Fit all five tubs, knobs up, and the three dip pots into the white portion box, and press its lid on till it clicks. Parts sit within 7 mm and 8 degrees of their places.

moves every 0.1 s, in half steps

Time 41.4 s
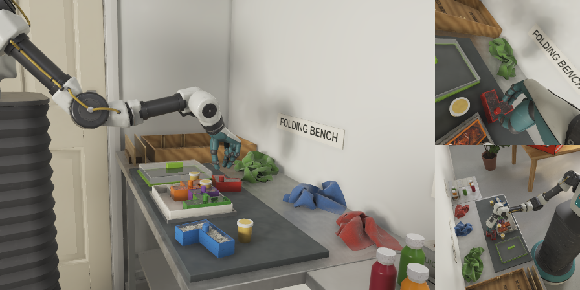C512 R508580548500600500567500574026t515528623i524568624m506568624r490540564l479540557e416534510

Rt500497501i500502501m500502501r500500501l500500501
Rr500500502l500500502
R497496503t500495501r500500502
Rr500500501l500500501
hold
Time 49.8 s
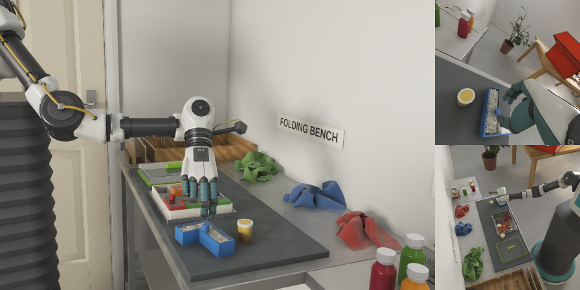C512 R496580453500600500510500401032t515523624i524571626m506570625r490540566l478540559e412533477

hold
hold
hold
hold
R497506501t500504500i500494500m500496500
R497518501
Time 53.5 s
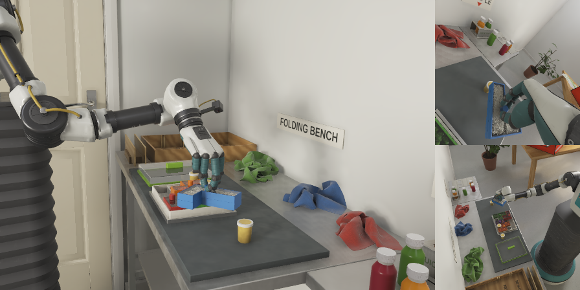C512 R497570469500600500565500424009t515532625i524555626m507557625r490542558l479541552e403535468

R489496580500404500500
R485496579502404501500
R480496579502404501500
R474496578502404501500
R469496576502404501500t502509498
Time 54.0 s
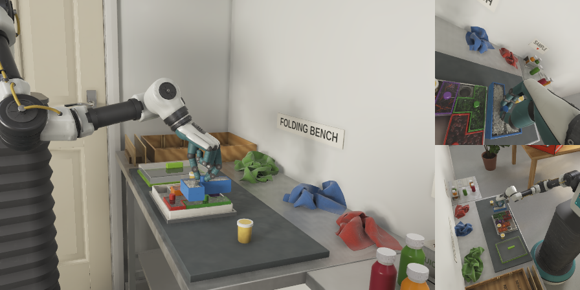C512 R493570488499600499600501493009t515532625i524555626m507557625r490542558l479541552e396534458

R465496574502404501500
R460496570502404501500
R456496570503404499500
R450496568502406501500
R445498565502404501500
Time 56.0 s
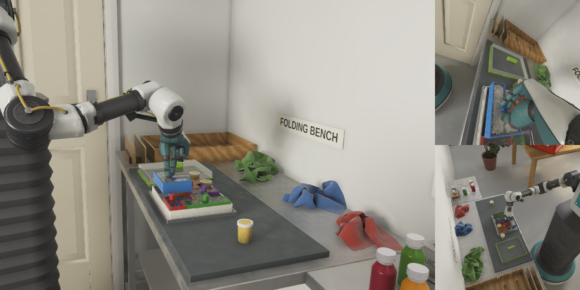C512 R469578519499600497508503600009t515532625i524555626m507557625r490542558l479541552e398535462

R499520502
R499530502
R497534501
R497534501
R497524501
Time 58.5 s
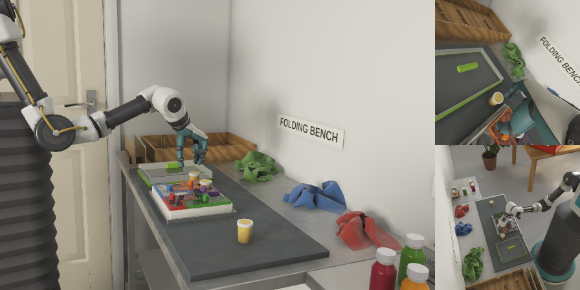C512 R483577549499600500571501570054t515512625i524581625m507581625r490541565l479539559e395548502

R527512567499542497500
R514512537499524497500
R504506515
hold
hold
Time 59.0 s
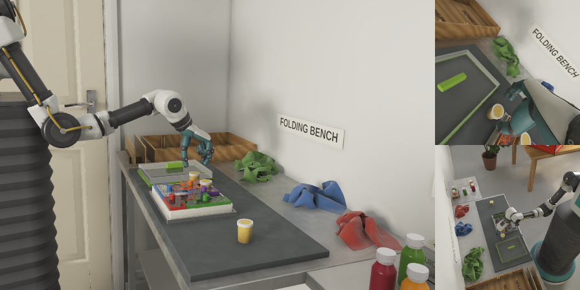C512 R486580556500600500581500559054t515512625i524581625m507581625r490540566l479539559e394547515

hold
hold
R499506502500502500500t500505500i500495500m499495500
R497518501
R497528501t500505500i500495500m500495500
R496532500501500498500t500504500i500495500m500495500
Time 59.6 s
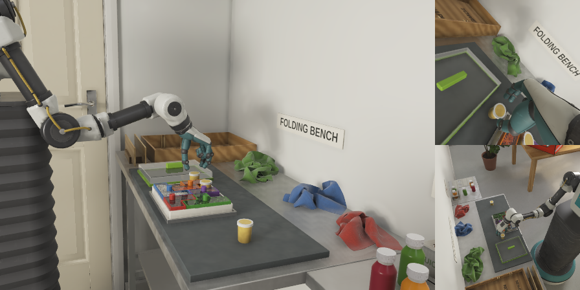C512 R486583556500600499581501558045t515517625i524576625m506576625r490540566l479539559e394548515

R497528501t500504500i500495500m500495500
R497524501t500504500i500495500m500495500
R497512501t500504500i500495500m500495500
Rt500505500i500495500m500495500
Rt500500499i500494500m500495500
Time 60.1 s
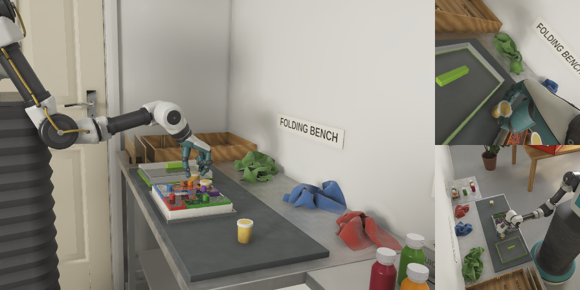C512 R486588556501600500581500558033t515521625i524569626m506569625r490540566l479539559e392548514

Rt500501500i500499500m500499500
Rt500507499i499498499m500499499
Rt501513498i499497499m500498499r500500497l500500497
Rt501511498l501500497
R497490501i499495499m500496499r500500497
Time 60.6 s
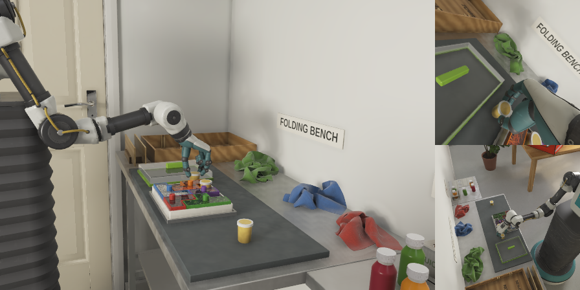C512 R486588556501600500581500558031t515523624i524568626m506568625r490540563l479539557e392548514

R499478502i499494499r500500497l501501498
R499456502l500500498
R499430502r500500497l500500498
R493418495r500500497l500500498
R489420486
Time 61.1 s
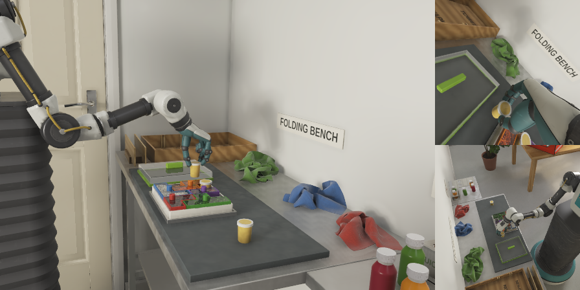C512 R486577556501600500581499558031t515523624i524568626m506568625r491540559l479540554e394548515

R477440468r499501498l500501498
R463464444
R453486424
R445496412r500501499l500501499
R450506421500498500500
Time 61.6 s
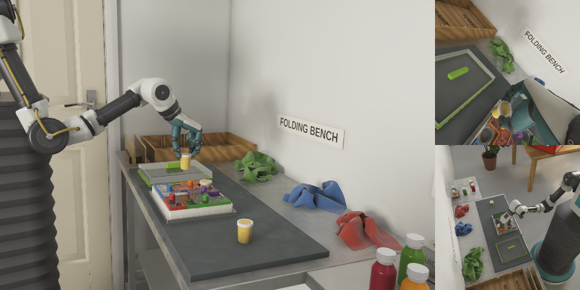C512 R478570542501600500582499558031t515523624i524568626m506568625r490541557l478541552e390550499

R461518441
R475528467r500501499
R489532486
R496526498
R499516502499500502500
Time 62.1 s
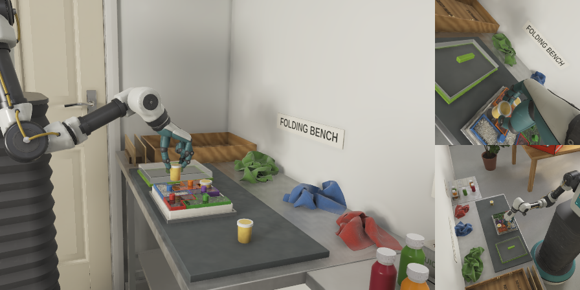C512 R472576533501600500581499559031t515523624i524568626m506568625r490542556l478541551e384551487

hold
hold
hold
R497498501503500497500
R497500501505500498500
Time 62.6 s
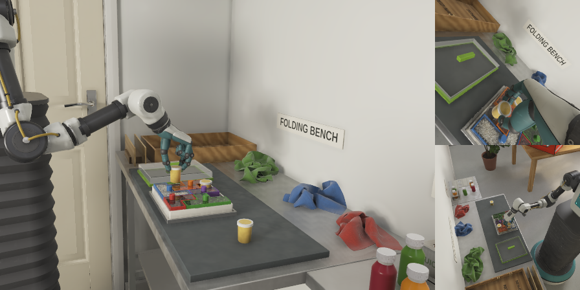C512 R472577533501600501581498559031t515523624i524568626m506568625r490542556l478541551e383551486

R497506501505500498500
R497510501
R497522501
R497528503
R498534504
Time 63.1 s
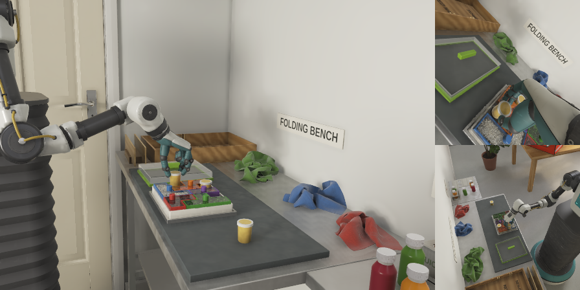C512 R472582533501600503581497559031t515523624i524568626m506568625r490542556l478541551e381551485

R499530502
R500524500
R498516499
hold
hold
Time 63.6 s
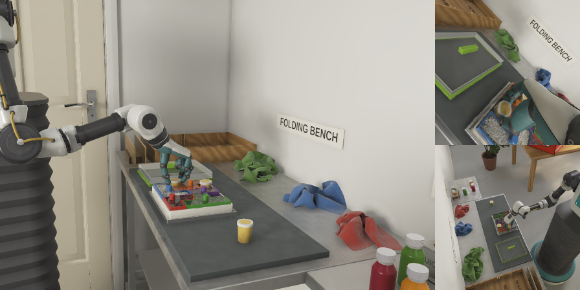C512 R472587533501600503581497559031t515523624i524568626m506568625r490542556l478541551e380552486

hold
R499496502t501507499i500496499r500501500
R499494502t500502500i500499500m500499500
Rt500499500i500501500m500501500r500499500
R499490502t500497500i500503500m500503500r500499500
R499478502t500495500i500505500m500505500
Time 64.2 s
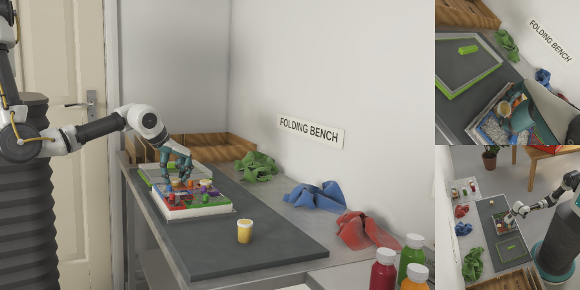C512 R472586533501600503581497559036t515520625i524570626m506570625r490542556l478541551e380552486

R500464500t500489500i500513500m500512500r500500503l500499501
R504452491500502500500t500493500i500511500r500499504l500498505
R514448478500506500500i500506500r500499507l500499504
R531462450500512500500
R547482424500520500500r500500504l500500502
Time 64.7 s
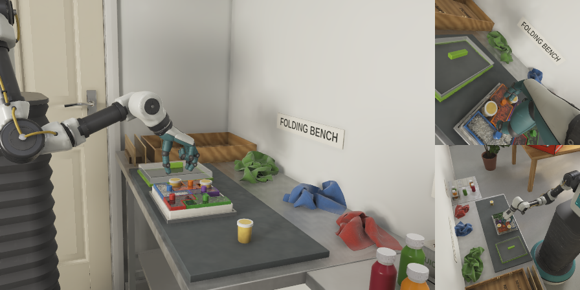C512 R476577527502600503584497554054t515512625i524581626m506581625r490540564l478540556e385549480

R562496400499524502500
R570496387499528502500r500500502
R575496380497530501500l501500502
R576496378498530499500
R576496378498530499500
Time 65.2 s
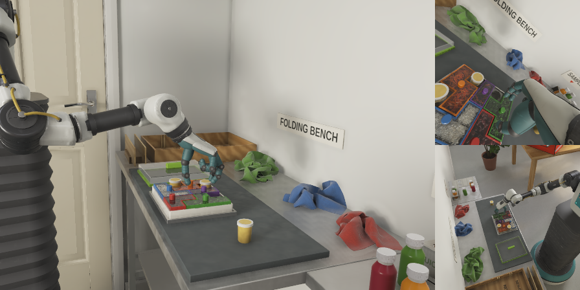C512 R493577499501600502594498533054t515512625i524581626m506581625r490540566l479540558e394537462

R576494378498530499500l500500501
R573494379497530501500
R573496379497530501500l500499501
R572496383497528501500
R567498392497526501500
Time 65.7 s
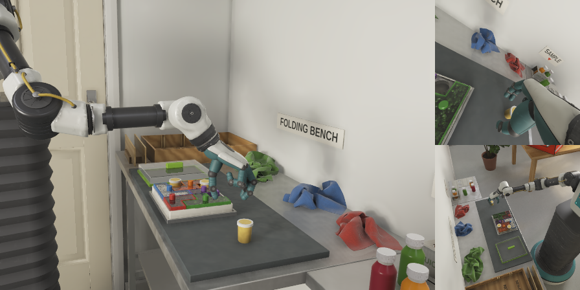C512 R512577470500600501600500510054t515512625i524581626m506581625r490540566l479539560e406527459

R554504412498522499500
R539514436498516499500
R519512467
R505506489498504499500
R498498499
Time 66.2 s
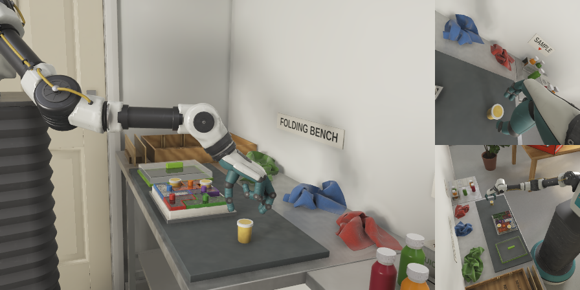C512 R519579458500600501600500500054t515512625i524581626m506581625r490540566l479539560e415524466

hold
hold
hold
R496506505t500505500i500495500m500495500
R496518505497498501500
R496528505t500505500i500494499m500495500
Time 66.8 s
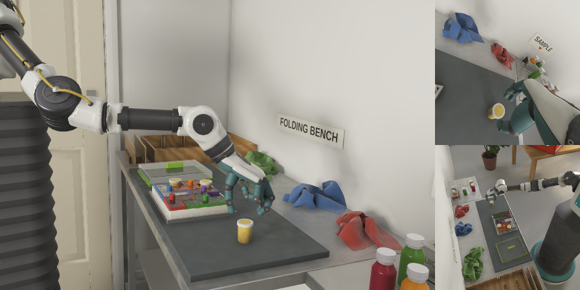C512 R519581458500600500600500500047t515516625i524578626m506578626r490540566l479539560e415524467

R498532504t500504500i500493500m500495500
R497530503t500504500i500494500m500495500
R497522503t500504500i500494500m500495500
R495510502t500505500i500493500m500495500
Rt500505500i500493500m500495500
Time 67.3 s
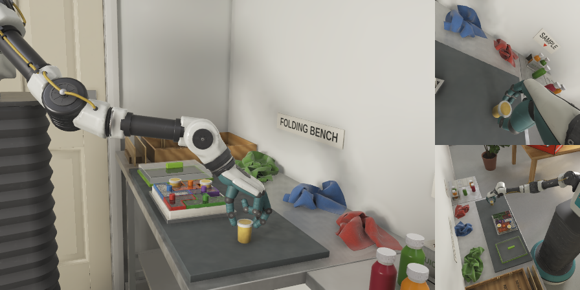C512 R519588459499600499600501500034t515521625i524569626m506570626r490540566l479539560e416525471

Rt500500499i500499500m500495500
Rt501503499i499496499m500499499
Rt501509498i499495498m500498498r500500498l500501499
R497496501t501511499i499495499m500498499r500500497l501500497
Rt500509499l501500497
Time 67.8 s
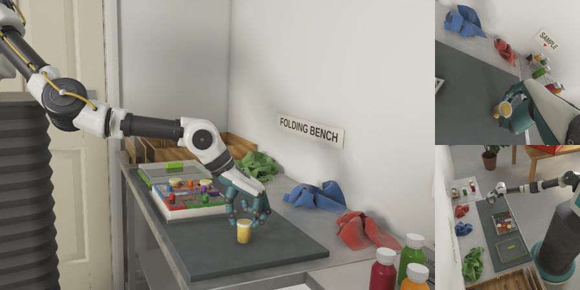C512 R519589458499600499600501500031t515522624i524567626m506568625r490540564l479539558e416525471

Rr500500497l501500497
R497488501t500507499r500500497
R497474501t501507499l500500498
R497452501r500501498l500501498
R496428500
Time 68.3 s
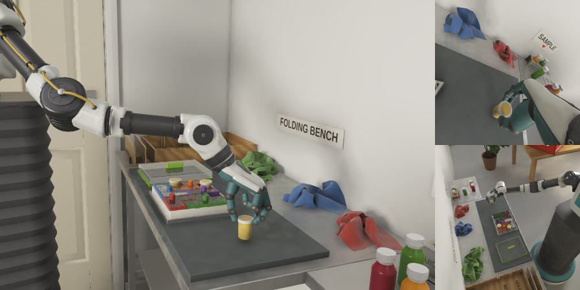C512 R519585459500600499600500500031t515522625i524567626m506568625r491541560l479539555e416525469

R492416508
R491418520r499501498l500501499
R484440546
R477466573
R469486600
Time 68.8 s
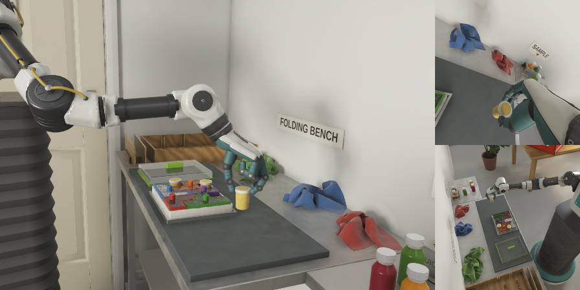C512 R517570466500600499600500500031t515522625i524567626m506568625r490542558l478541553e412524462

R463496617t501508499
R460498625t501509498i499494498l500500499
R460498631t501510498m500496499r500501499
R461498627r500501498
R464496622l500501499
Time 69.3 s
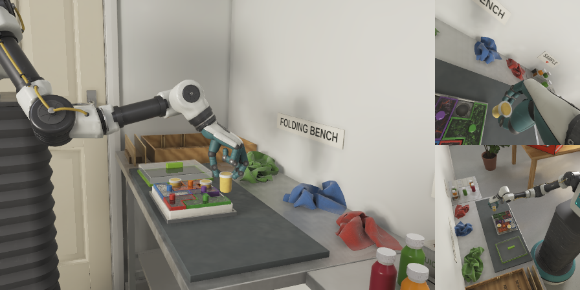C512 R508570495500600499600500500030t515522624i524567626m506568625r490542557l478541552e407536475

R468504602
R476518575
R484530546
R493534521
R496526505
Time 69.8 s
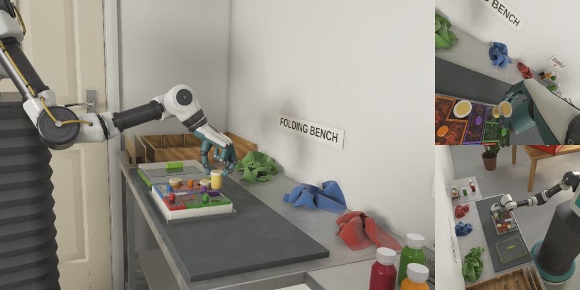C512 R503575511500600499600500500030t515522624i524567626m506568625r490543556l478542551e403543489

R497516501
hold
hold
R497496501500502500500
hold
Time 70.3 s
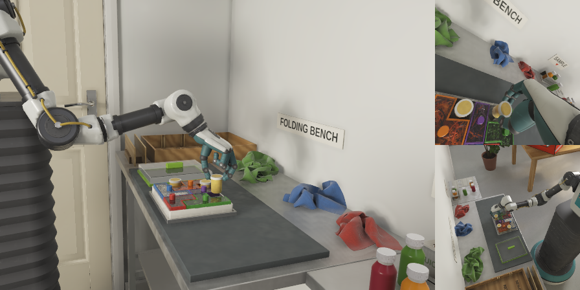C512 R503577511499600499600501500030t515522624i524567626m506568625r490543556l478542551e403543490

hold
R496496500
R494500499499500497500
R494504499
R496510500
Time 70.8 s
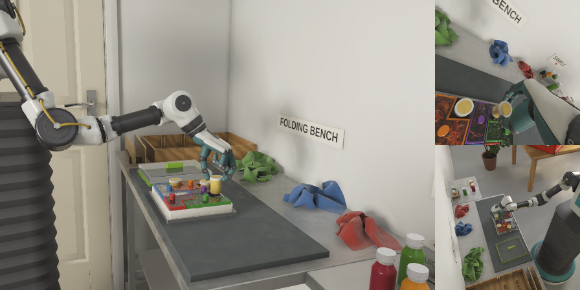C512 R503578511500600499600500499030t515522624i524567626m506568625r490543556l478542551e402544489

R497518501
R497528501
R497534501
R497530501
R497524501
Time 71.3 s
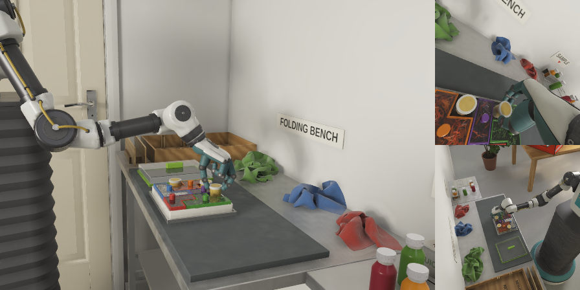C512 R502585511500600499600500499030t515522624i524567626m506568625r490543556l478542551e401544491

R497512501
R497504501
hold
Rt500509498
hold
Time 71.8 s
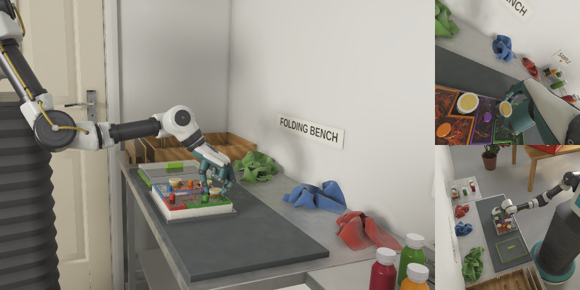C512 R502587511500600499600500499031t515522624i524567626m506568625r490543556l478542551e400545491

hold
Rt500505499i500497499m500498499
R497494501t501500500i500501500m500499500
Rt500498500i500502500m500502500
R497490501t500496500i500504500m500505500
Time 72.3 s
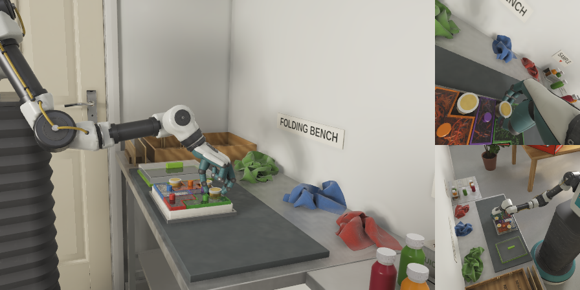C512 R502587511500600499600500499033t515520624i524568626m506569626r490543556l478542551e400545491

R497480501t500492500i500511500m500511500r500499502l500499501
R497466501t500494500m500509500r500499504l501497503
R495452507500494500500t501498500i500506500m500505500l500499503
R490448517500486500500r500497504l501499505
R480460541500470500500r500499505l501499504
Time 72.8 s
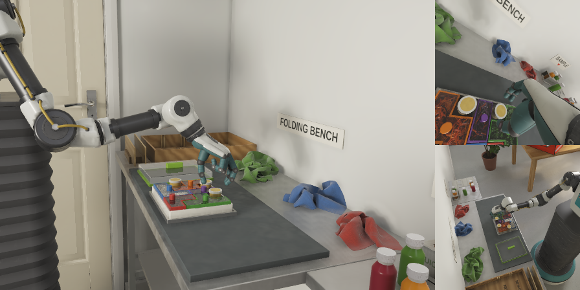C512 R502580512500600499600500503049t515515624i524579626m506579626r490541561l478540555e401544489

R468480562500454500500r500500505l501499504
R456494585500438500500
R450498598500426500500r500500502
R447498605501420503500l500500501
R446498607501418503500
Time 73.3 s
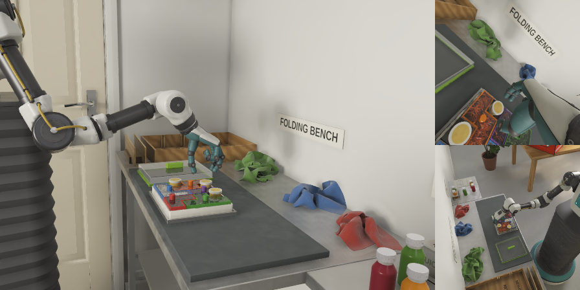C512 R492578532501600499586500551049t515515624i524579626m506579626r490540566l479539559e398546494

R446496607502416501500
R448496608502418501500
R449498606502418501500
R446498607500418500500
R446498607500418500500
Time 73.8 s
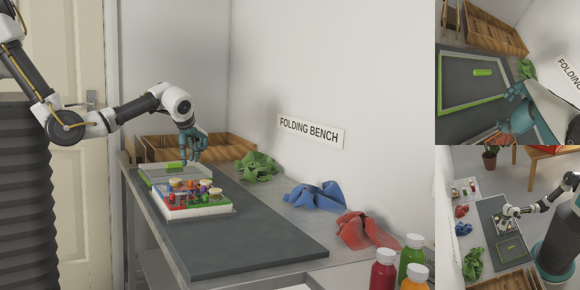C512 R480578557501600500534500594049t515515624i524579626m506579626r490540566l478539560e401545508

R446496607499418502500
R448496604501420503500
R452498594500426500500
R460504576500440500500
R471510555500458500500
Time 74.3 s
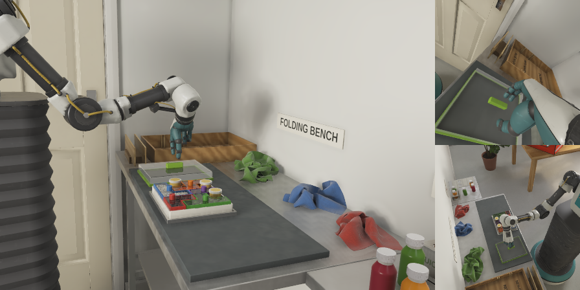C512 R468578581500600500472501596049t515515624i524579626m506579626r490540566l478539560e405537529

R483510529500478500500
R491506511500490500500
R497500503
hold
hold
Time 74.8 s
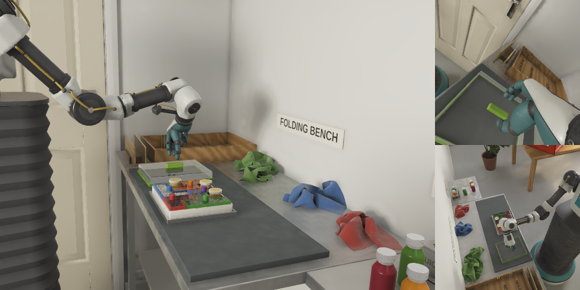C512 R466580585500600499462501593049t515515624i524579626m506579626r490540566l478539560e407534533

R497496501
hold
R497502501t500505500i500494500m500495500
R496512500
R498522499502500501500t500505500i500494500m500495500
R498528499t500504500i500494500m500495500
R498530499t500504500i500494500m500495500
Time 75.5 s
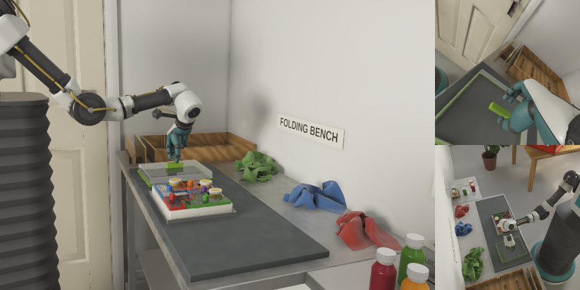C512 R466584584499600500462500593036t515521624i524571626m506573626r490540566l478539560e407534532

R497526501t500504500i500494500m500494500
R497516501t500504500i500494500m500494500
R497506501t500504500i500494500m500494500
Rt499504500i500494500m500494500
Rt499504500i500494500m500494500
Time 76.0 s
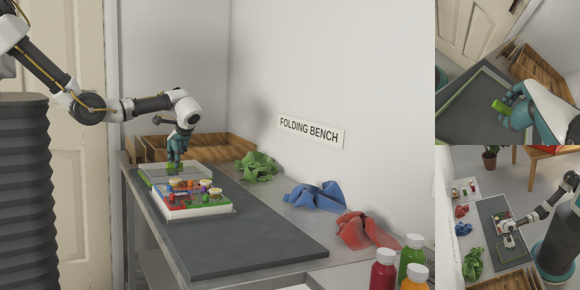C512 R466589585500600500462500593021t515527624i524561626m506563626r490540566l478539560e407534532

Rt500505500i500494500m500494500
Rt500505500i499493500m500494500
Rt500501500i499499500m500494500
R497494501t500505499i499496499m500498499
R497484501t501513496i499493497m500496497r500500498l500500498
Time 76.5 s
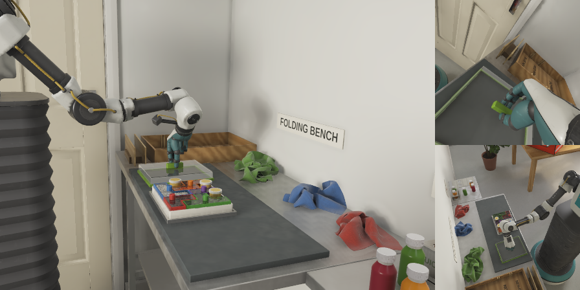C512 R466588585499600500462500593014t515528625i524557626m506557626r490540566l478539560e407534532

R497466501t502521493i498490496m499493495r500500497l501500497
R497440501t503522492i498489495m499491495r500500497
R498420499t503521493i497488495m499490495r500500497l501501497
R500414489500508500500r500500497
R506424472500520500500i497488496r500500497l500500498
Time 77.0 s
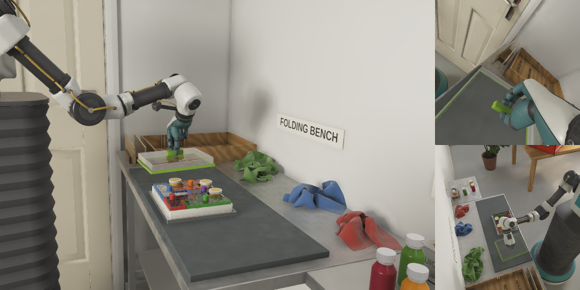C512 R467575584500600500464499593011t514531624i524556626m506557625r490540562l479540555e407534532

R512450444500538500500r500500497l500500498
R518472420500554500500
R523490399500566500500r500501497l500501498
R526496391500572500500
R529498386500576500500
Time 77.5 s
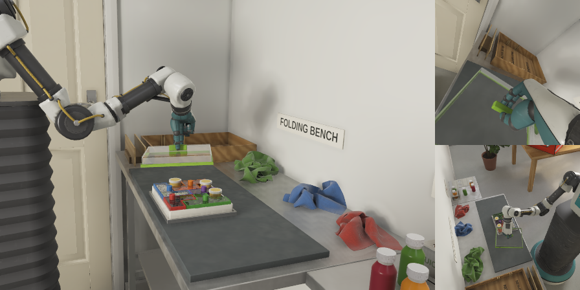C512 R472569565500600501507499600011t514531624i524556626m506557625r490541558l478541552e402543514

R529496386500578500500r500501499l500501499
R526496387500578500500
R527496385498580499500
R526496387498578499500r499501499l500501499
R528496388500578500500
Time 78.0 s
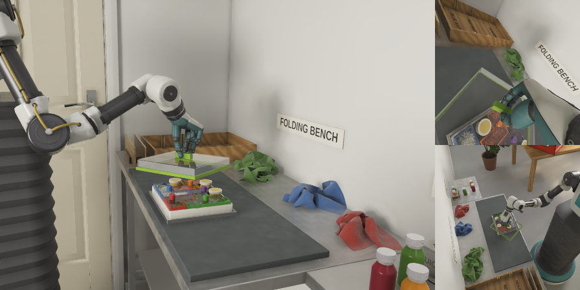C512 R479568537500600500566500575011t514531624i524556626m506557625r490542557l478542551e396547488

R527496394500574500500
R524498406500566500500
R516508428498550499500
R510520452498534499500
R505530478
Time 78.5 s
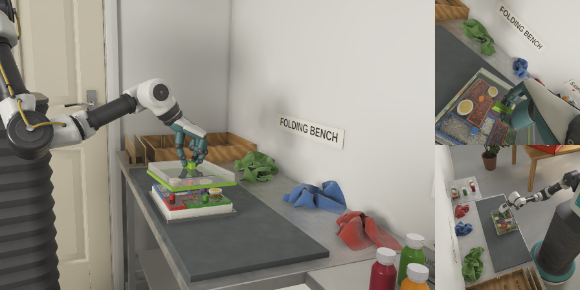C512 R484570517501600500593499536011t514531624i524556626m506557625r490542556l478542551e392544474

R501530494500506500500
R499520502
R497508501
R499500502
hold
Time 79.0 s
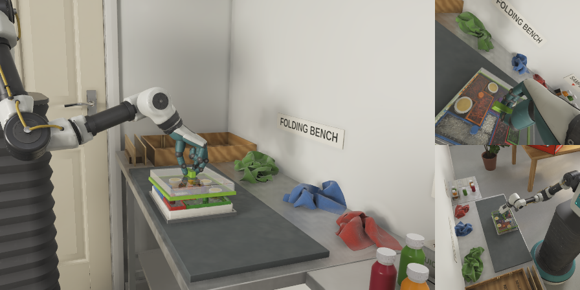C512 R485575515500600500594499534011t514531624i524556626m506557625r490542556l478542551e391545474

hold
hold
R497498501503502499500
R497500501506504501500
R498506499508506501500
R500512500506504501500
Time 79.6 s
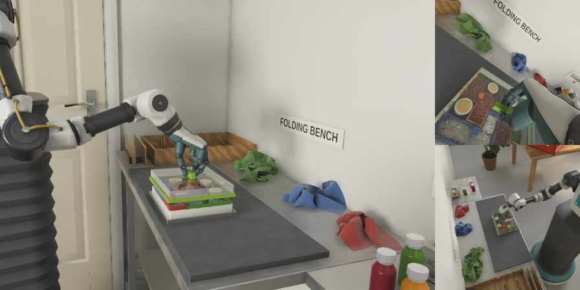C512 R485576516500600504595499531011t514531624i524556626m506557625r490542556l478542551e390545473

R500518500504502500500
R497516501
R497510501
hold
R499498502
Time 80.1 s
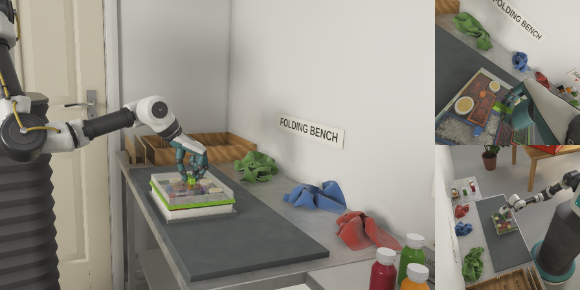C512 R485580515500600505595498531011t514531624i524556626m506557625r490542556l478542551e389545473

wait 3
R499498502501502498500
R499502502
R497508501
R497510501
R499510502
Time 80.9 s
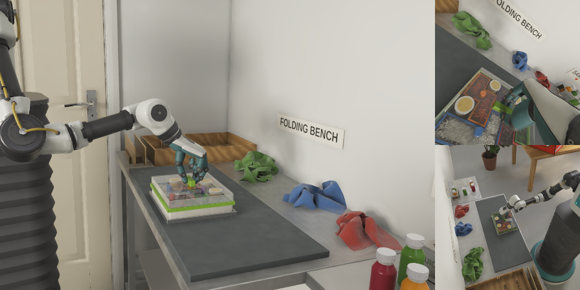C512 R485582515501600506595497530011t514531624i524556626m506557625r490542556l478542551e388546474

R499506502
R499502502
Ri498488495m500491496r500501500
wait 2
R497504501
R497510501
R497516501
